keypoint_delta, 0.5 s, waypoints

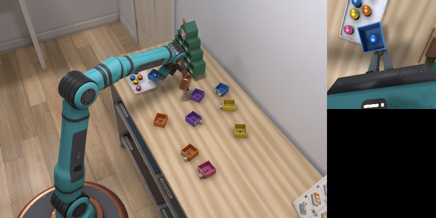R -37 1252 1463, -26 92 29, 55 -10 83, 12. Base. Camera 1322, -2 71 70, 100 3 0

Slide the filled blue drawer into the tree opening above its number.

R489487513486497466452500452 B500500500
